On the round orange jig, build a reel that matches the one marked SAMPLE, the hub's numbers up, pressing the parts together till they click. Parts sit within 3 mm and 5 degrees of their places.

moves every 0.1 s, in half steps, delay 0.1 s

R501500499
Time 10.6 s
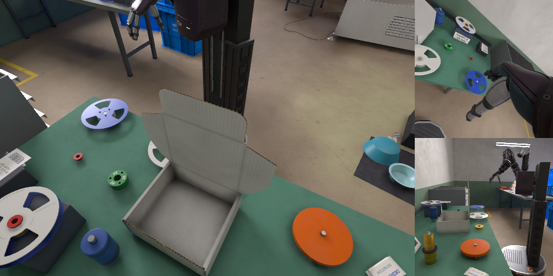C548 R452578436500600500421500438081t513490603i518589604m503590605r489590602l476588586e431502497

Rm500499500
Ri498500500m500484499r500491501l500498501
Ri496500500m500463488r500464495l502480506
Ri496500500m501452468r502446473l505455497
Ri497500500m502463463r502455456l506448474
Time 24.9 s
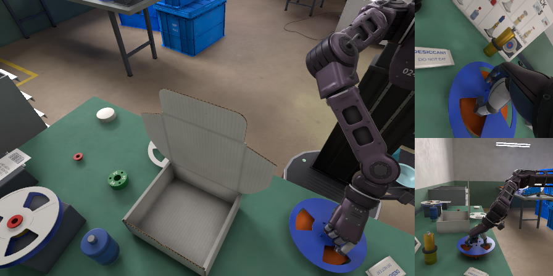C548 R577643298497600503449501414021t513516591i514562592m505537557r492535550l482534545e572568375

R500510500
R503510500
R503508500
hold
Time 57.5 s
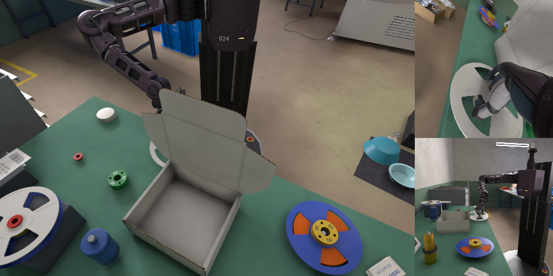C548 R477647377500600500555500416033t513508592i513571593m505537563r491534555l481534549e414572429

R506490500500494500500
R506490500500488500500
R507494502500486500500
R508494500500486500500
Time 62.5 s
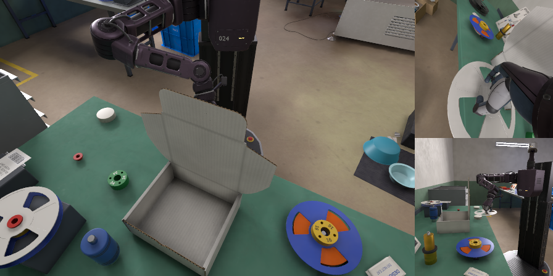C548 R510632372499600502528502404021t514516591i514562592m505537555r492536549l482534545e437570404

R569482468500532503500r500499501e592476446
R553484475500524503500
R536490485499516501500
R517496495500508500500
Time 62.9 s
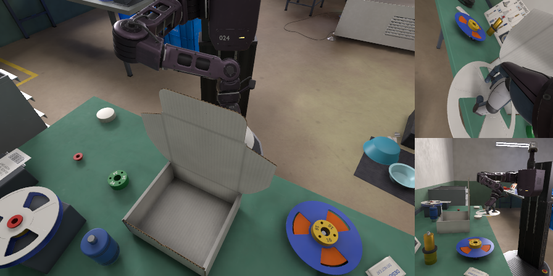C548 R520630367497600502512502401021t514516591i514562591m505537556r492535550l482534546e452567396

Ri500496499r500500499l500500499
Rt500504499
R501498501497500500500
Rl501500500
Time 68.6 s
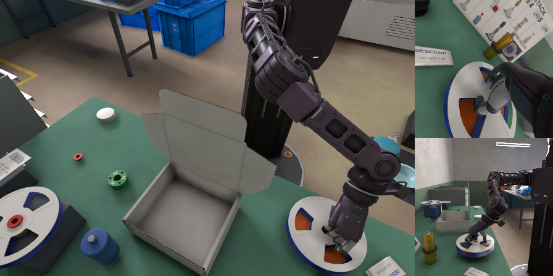C548 R577641298496600502456500410021t513516591i514562592m505537556r492535549l482534545e539569357

R500500500
R500502500
R501504501
hold
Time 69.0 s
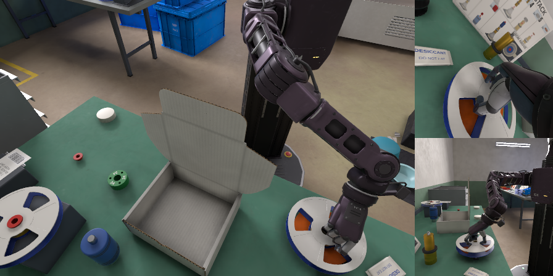C548 R576641298496600502456500410021t513516591i514562592m505537556r492535549l482534545e539570357

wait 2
Rt500502499i500498499
Rt501500500i500499500
Rt500498500i500502500
Rt498495500i499504500
Rt498492501i499509500m500500502r500500502l500500501
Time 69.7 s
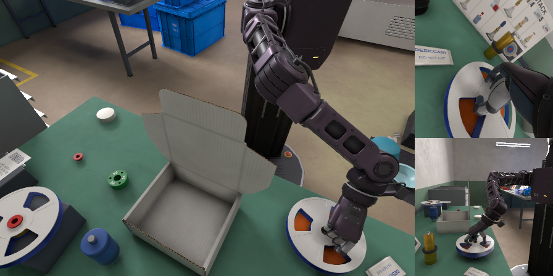C548 R576641298496600502456500410022t513515591i514563592m505537556r492535549l482534545e539570357

Rt499492500i499507499m500500504r500500503l500499503
Rt500497500m500500504l500499503
Rt501500499i500500499m500500504r499500503l500499503
R503496503
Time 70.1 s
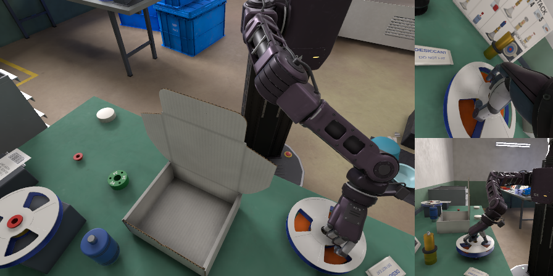C548 R576641298496600502456500410033t512508591i513570591m505537561r492535553l482533548e539570357

R503490503r500500502
R496486507499500499500l500500501
R484488512497500497500r500500501l500500501
R476494515497500494500
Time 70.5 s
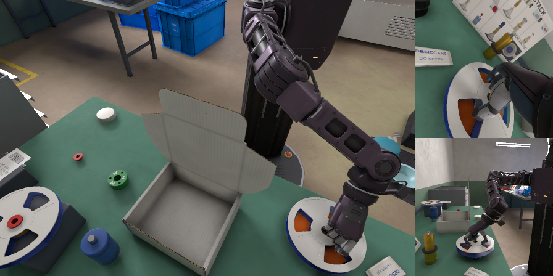C548 R575639299497600501456499410031t513509591i513569591m505537562r492534554l482533549e536568357

R473500515497500494500r500499501
R478504512
R490508507499500499500
R498512504
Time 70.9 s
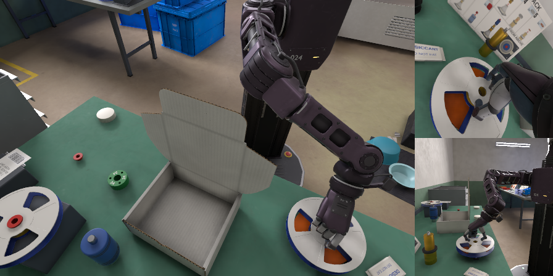C548 R571640301500600500456499410031t513509591i513569591m505537562r492534555l482533550e530567357

R503512503
R501514501
R501518501
R501522501
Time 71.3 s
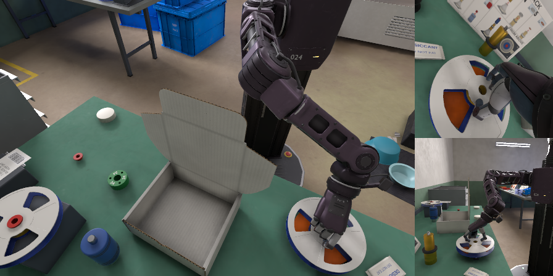C548 R571641302500600499456499410030t512510591i513569591m505537562r492534555l482533550e530568357

R501526501
R500526500i500500501
Rt501498501
R500520500
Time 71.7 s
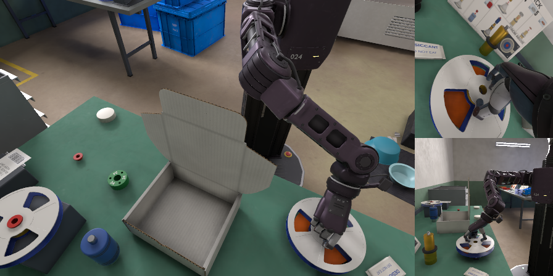C548 R571641302500600499456500410030t512511590i513569591m505537562r492534555l482533550e530568357

R500510500
R500498500t502497501
R501484501
R501468501t501498500
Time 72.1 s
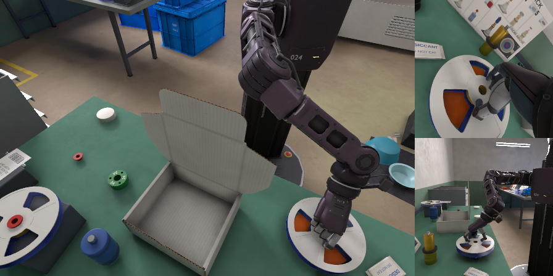C548 R571641302500600500456500410032t513509591i513569592m505537562r492534555l482533550e530567357

R501460504t499500500
R501470504t499501500
R501486501
hold
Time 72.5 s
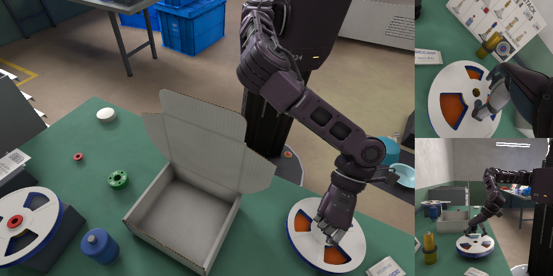C548 R571634302500600499456499410032t513508591i513569592m505537562r492534555l482533550e528563358

R501498501
hold
Ri500501501m500500501
Rt501497505i501505507m499500510
Rt501491511i502512512m499510528
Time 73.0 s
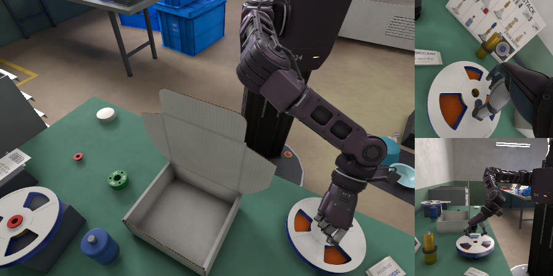C548 R571634302500600499456499410033t513508592i513571594m505536564r492534555l482533550e528563358

Rt501484512i504516511m499535540
Rt500485507i506513506m501547533
Rm501543515
Rt499495499i503502500
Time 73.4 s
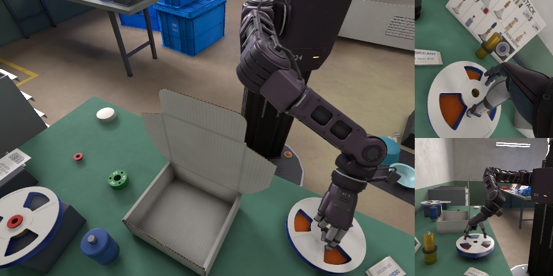C548 R571634302500600499456499410080t514492604i519589604m505579606r492534555l482533550e529563358

Rm500511499
Rm500504500
hold
R504496510500496500500t500511501i500488501m500487500
